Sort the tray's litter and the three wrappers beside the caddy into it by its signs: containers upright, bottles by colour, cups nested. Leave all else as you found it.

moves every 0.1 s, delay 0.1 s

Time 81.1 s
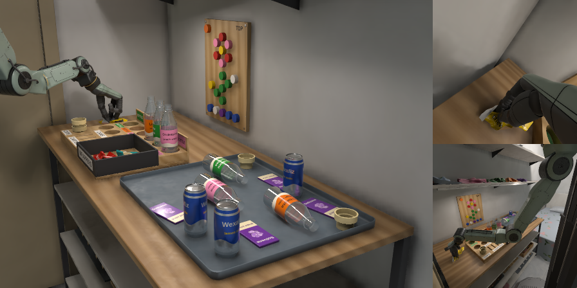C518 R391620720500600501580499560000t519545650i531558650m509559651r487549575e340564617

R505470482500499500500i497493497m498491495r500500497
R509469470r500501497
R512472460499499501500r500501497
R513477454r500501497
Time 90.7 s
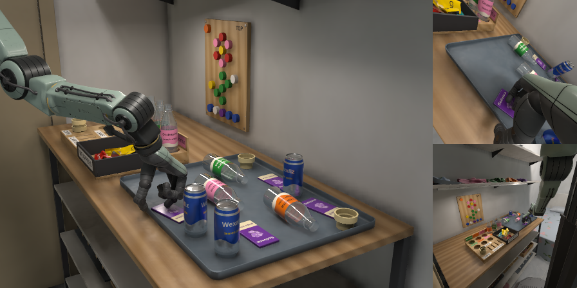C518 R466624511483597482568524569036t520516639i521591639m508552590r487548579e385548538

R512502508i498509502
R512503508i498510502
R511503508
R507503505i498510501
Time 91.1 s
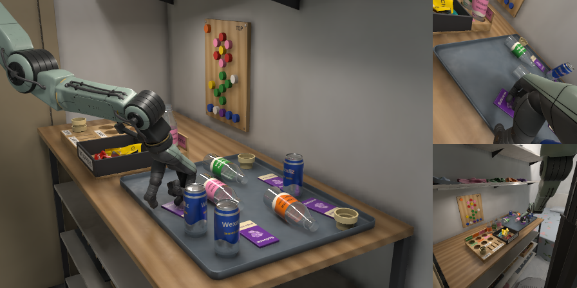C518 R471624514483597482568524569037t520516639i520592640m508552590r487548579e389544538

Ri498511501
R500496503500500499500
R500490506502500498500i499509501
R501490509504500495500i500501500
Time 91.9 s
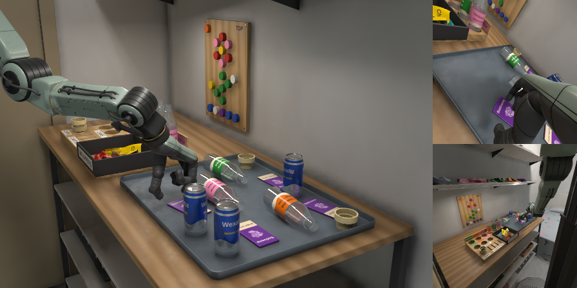C518 R474620522499600493570506571039t520517639i520597641m508552590r487548579e382552541

R502500510505500493500i500499499
R500501506
hold
hold
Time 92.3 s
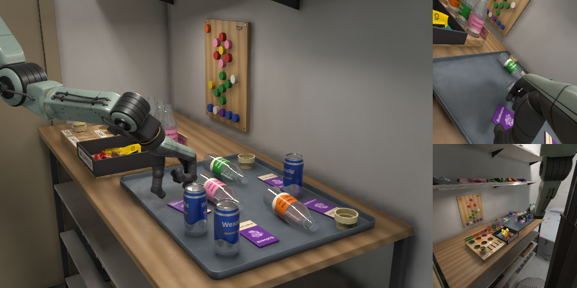C518 R474620524504600496570500571039t520517639i520596640m508552590r487548579e379554542

hold
R503503502501501500500
R506507503501502500500
R505510502500502500500
R502512501
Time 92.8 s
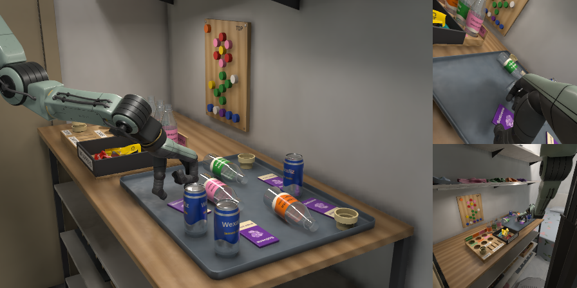C518 R476622525503600497572500570039t520517639i520596640m508552590r487548579e381553542

R500512500
R500510500
R500508500
R500506500
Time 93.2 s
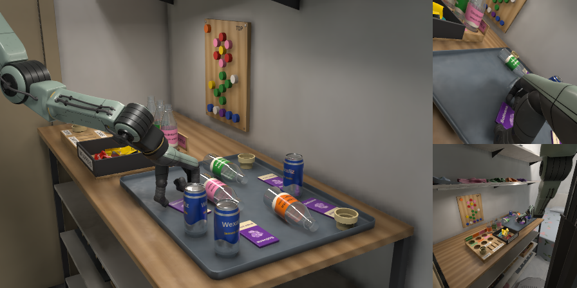C518 R476627525503600497572500569039t520516639i520596640m508552590r487548579e381552542

R500506500
R500507500t500502497i501498497
R499509501t501505492i502495492
R499509501t501505492i502495492
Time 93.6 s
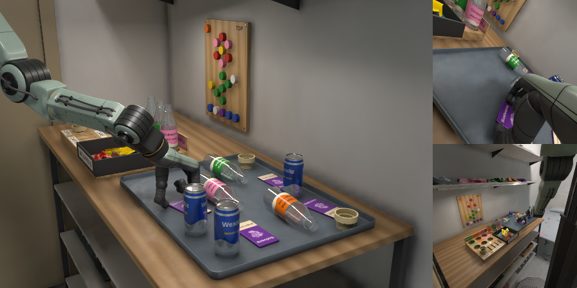C518 R476628525504600496572500569035t520519635i521594636m508552590r487548579e382552542

R499508501t502505493i502495494
Rt501502499i500499500
R499503500t500501502i500497501m500500499
Rt499502503i500496501m500500496r500500497
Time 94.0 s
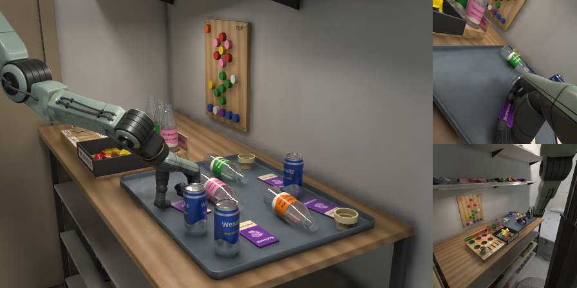C518 R476630525504600497572500569030t522522630i522591631m508552590r487548579e382552541

Rr500500496
Rt500503499i501496498m500500496
Rt500503499m500500496r500500497
Rm500500496r500501497
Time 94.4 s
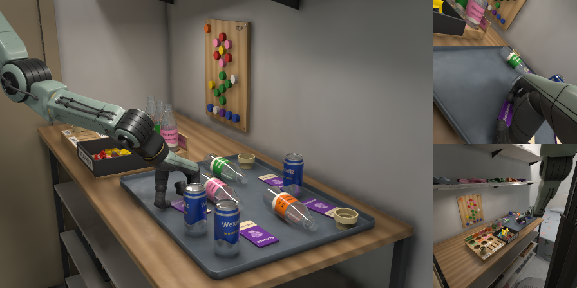C518 R476630525504600496572500569030t522522631i522590631m508552585r487549575e382552541

hold
hold
R499498500
R499493500
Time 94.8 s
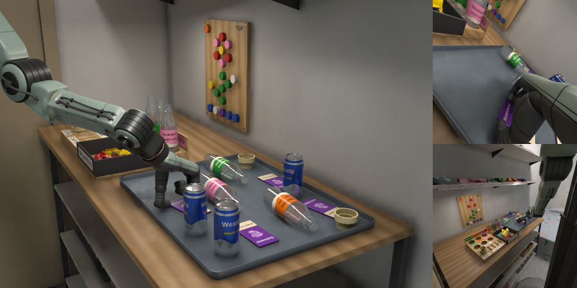C518 R476630525504600496572500569030t521522631i522590630m508552582r487550573e382552542

R499484500t500504499i500496499m500500499r500500499
R498477502501500500500t500504498
R491470511505501503500t500505498i500496499m500501498r500501498
R483467521508502506500i501495499m500501497r500501498
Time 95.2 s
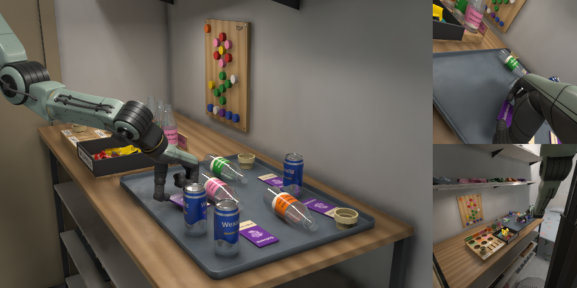C518 R475622526503600498572499569029t521523630i522589630m508552581r487550572e379555543

R477470530510502508500t500506498r500501497
R473476536512502510500i501494498m500500497
R471480538513502510500r500501498
R471482539514503510500
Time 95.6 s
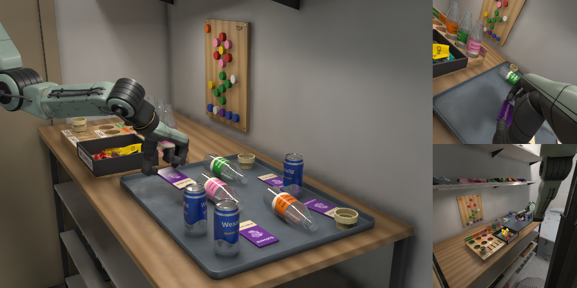C518 R464609540491599513575498566029t521523630i522589631m508553578r487551569e372561548

R470484540514503511500m500501498r500501499
R470485540514502511500
R470485540514502511500
R470486540514502511500
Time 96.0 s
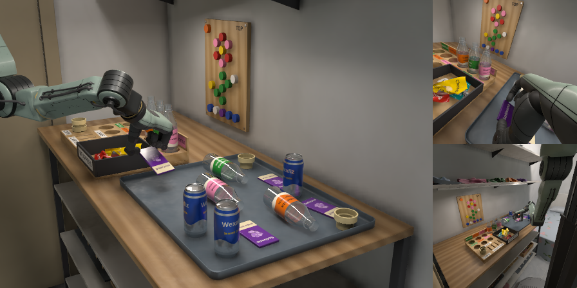C518 R449601561477591535579496562030t521523630i522589630m508554576r487552568e364566554

R470486540514502511500
R470486540515502511500
R469487540515502511500
R469488541515502511500
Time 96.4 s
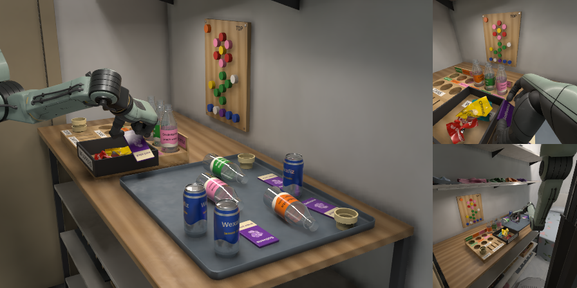C518 R436595577466579551581496559030t521523630i522589630m508554576r487552568e354570560

R469488541515502511500
R469489541515502511500
R469490541516502511500
R469491541516502511500
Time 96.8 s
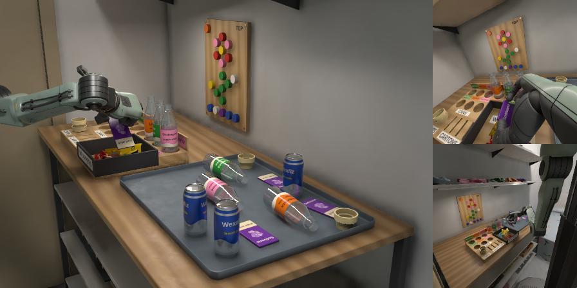C518 R420588598456557570584497555030t521523630i522589630m508554576r487552568e342574566

R469493541516502511500
R469496541517502510500
R468499541517502510500
R468503541516501510500
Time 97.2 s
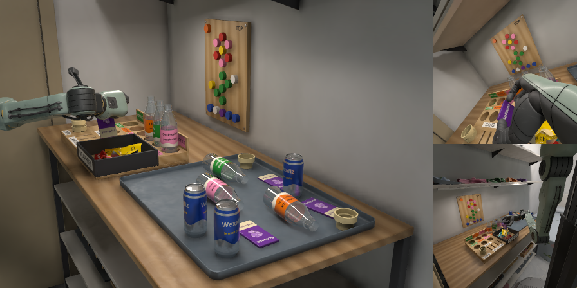C518 R406585617451531582585498552030t521523630i522589630m508554576r487552568e326576572

R469513539514501509500
R471522536512502509500
R477524527509502506500
R485521517504502503500
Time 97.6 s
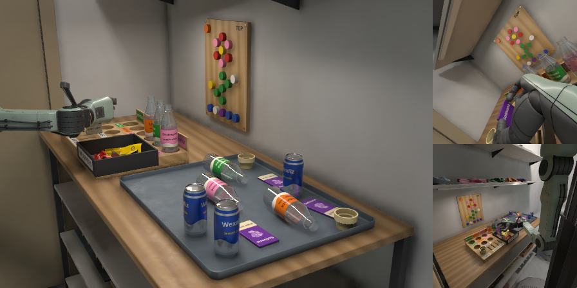C518 R394590631449511586586499551030t521523630i522589630m508554576r487552568e312575573

R493513508
R498505502500501501500
R500501500
R500500500500500500500
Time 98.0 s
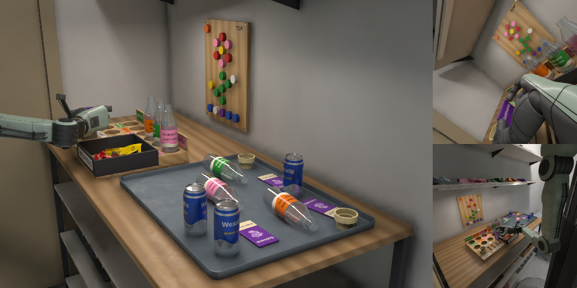C518 R392594634451508587587500549030t521523630i522589630m508554576r487552568e310575573

hold
R501502502
R501504503500500501500
R500504503
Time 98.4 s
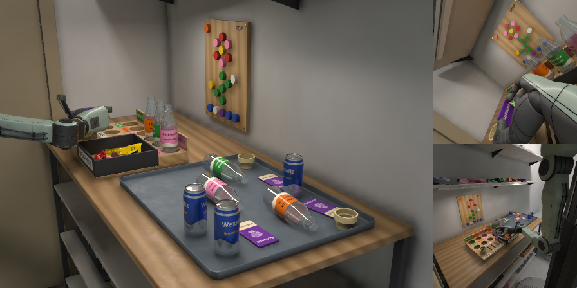C518 R392595635451507587587501550030t521523630i522589630m508554576r487552568e311575573

R500504504
R500504504
R500504503
R500503502
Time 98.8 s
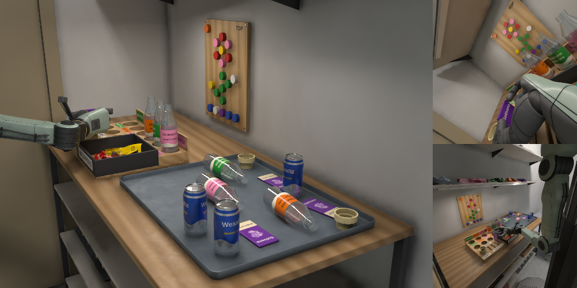C518 R392597637450507587587501550030t521523630i522589630m508554576r487552568e311575573

R500503501
R500503500
R500503498
R500504498
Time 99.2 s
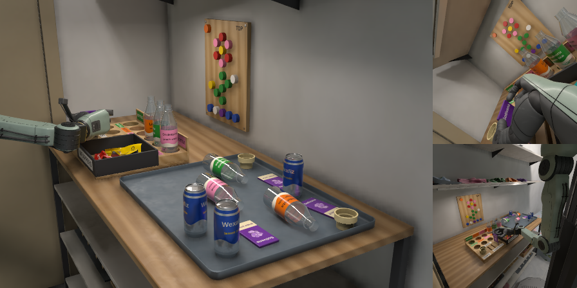C518 R392598637450507587587501550030t521523630i522589630m508554576r487552568e312575573

R500504498
R500502499
hold
hold
R500506500
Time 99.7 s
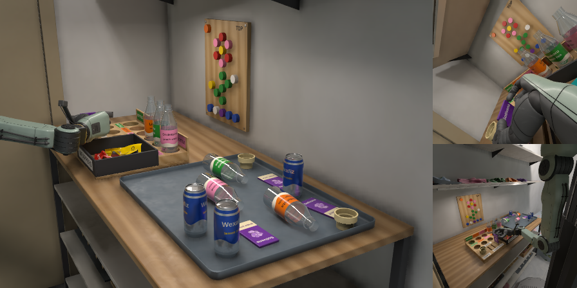C518 R392599636451507587587501550030t521523630i522589630m508554576r487552568e312575573

R500510500t500504499i500496499
R500507500t500501500i500498500
Rt500500501i500501500
R500499500t499499502
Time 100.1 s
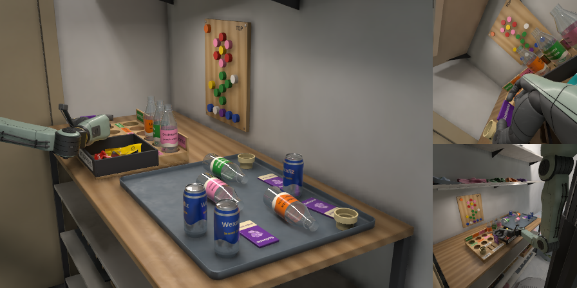C518 R392602636450507587587501550030t521523630i522589631m508554576r487552568e313575573

Rt498499502i500502501
Rt498497504i499503505m500499502r500499502
Rt497494509i498503508m500499507r500498506
Rt499496507i498505509r500497508
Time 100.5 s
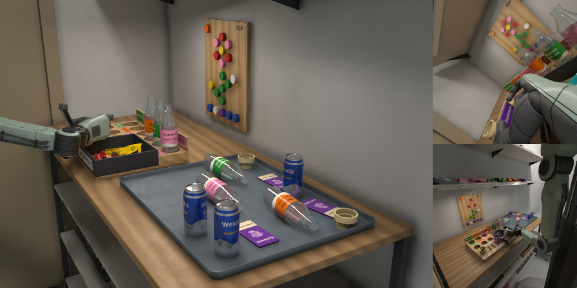C518 R392602636450507587587501550035t519519636i521593636m508553578r487551570e313575573

Rt499498504m500500507r500498508
Rm500500507r500499506
R500497500t500499500m500499506
R500490500t502498501m500499504
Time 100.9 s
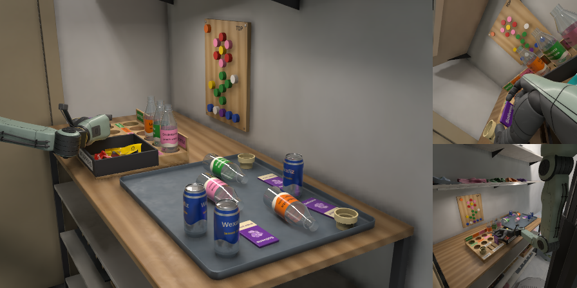C518 R392602636451507587587501550038t518517640i520597641m508553587r487549579e312575573

R502483498
R505475494498501499500m500500501
R512473486495502497500
R522480475491504496500
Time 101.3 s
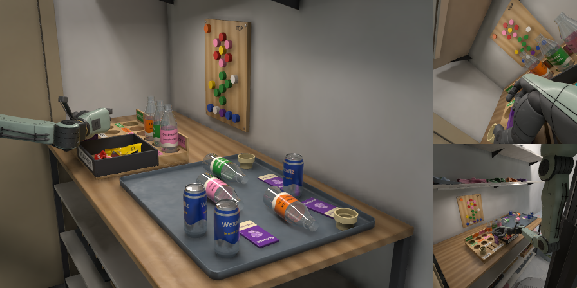C518 R394593634452510587587501549040t520516641i520597641m508552589r487549579e311575573

R530489466488506495500
R532496463487507494500
R532500463486507495500
R531502463486507495500
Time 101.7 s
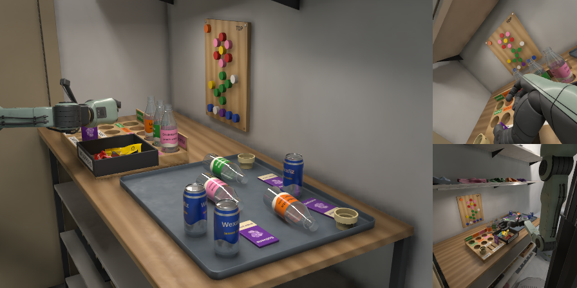C518 R407590619462530587592502539040t520516641i520597641m508552589r487549579e319576574

R528503467487506495500
R522503474489504496500
R514502483492503497500
R506502492
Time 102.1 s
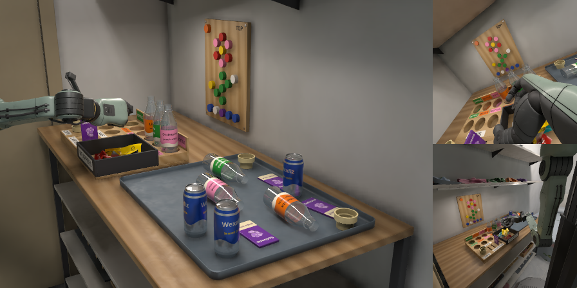C518 R419592606471547583595502531040t520516641i520597641m508552589r487549579e325576572

hold
hold
hold
Rt500498501i500503503m499500503
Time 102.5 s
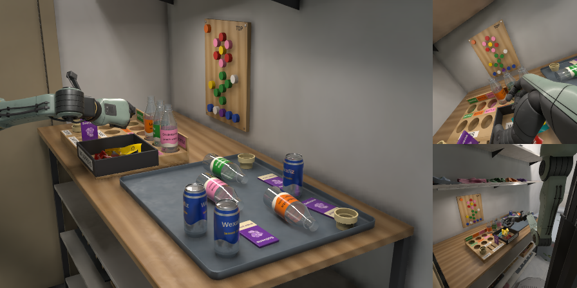C518 R419592605472549583595502531040t520516641i520597641m508552589r487549579e326576572

Rt501492505i503511507m499502520
Rt501482508i506521509m498525547
Rt499477506i507523505m499552553
Rt500481502i507516500m501563539
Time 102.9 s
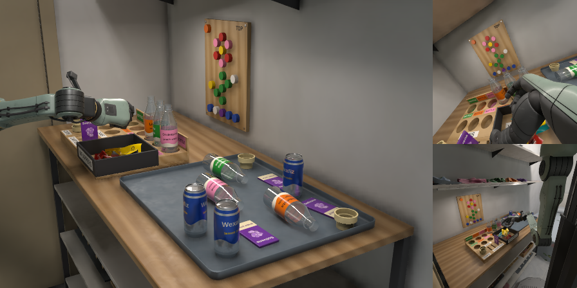C518 R419592605472549583595502531079t521498649i525619651m506573635r487549579e326576572

Ri506506498m502550514
Rt500495499m502527502
Rm501512499
hold
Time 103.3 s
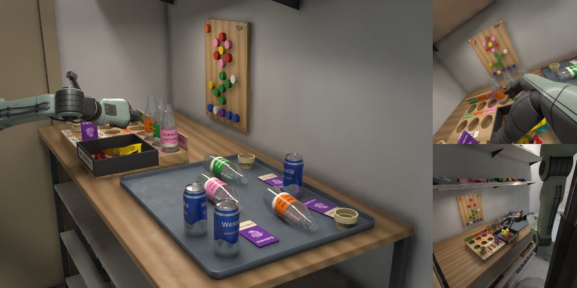C518 R419592605472549583595502531115t520487647i530620651m508625650r487549579e326576572

R502499497499500500500t499502501i501501499m500496500
R508499487496501500500t499506501i501498499m500492500
R515498475493502499500t500509501i500495499m500489500
R521498465491504499500t500511501i500493499m500489500
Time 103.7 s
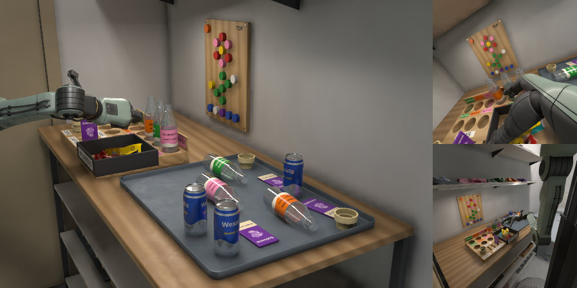C518 R424592597475555579596503528104t519493648i531615650m508616650r487549579e329576570

R525497459489504499500t500509500i500492499m500489500
R525497456488504499500t500507499i500491500m500489500
R525497456487505498500t500505499i500490500m500489500
R525496457487505498500t500507500i500496500m500495500
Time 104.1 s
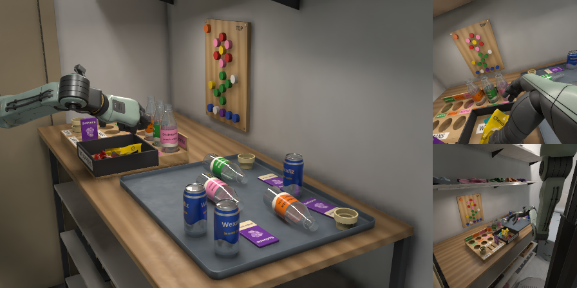C518 R436591577482569570598506520081t520503649i531604650m508602650r487549579e341574565

R525496457488504499500t500509500i500496500m500496500
R525497456488504499500t500501500i500500499m500499500
R526497456487505499500t500503500i500497500m500496500r500500499
R526496457487505498500t500501500i500499500m500499500r500500501
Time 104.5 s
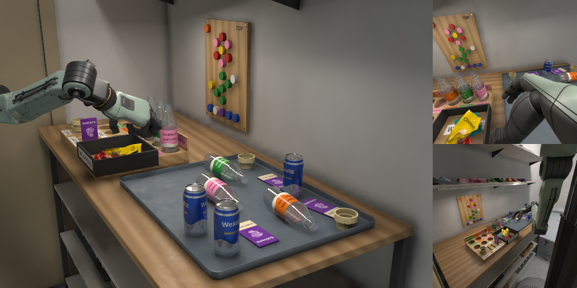C518 R446590559486580559599507513074t520508649i531602650m508600650r487549579e352571557

R525496458487505498500t500504500i500498500
R524497458487505499500t500499500r500500501
R525497457487505499500t500504500i500497500m500498500r500500499
R526497457487504498500t500501500i500499500m500501500r500499500
